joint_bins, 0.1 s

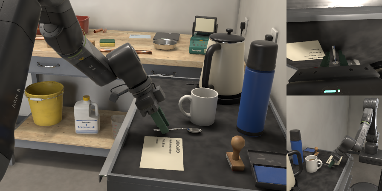R joints -79 47 80 -39 51 100, 333 550 977, 51 3 -86, -6 100 0, 28. Torso joints 484. Camera 391 -273 1429, -13 91 -40, 99 16 2

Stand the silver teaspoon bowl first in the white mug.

128 128 128 128 128 128 0 128
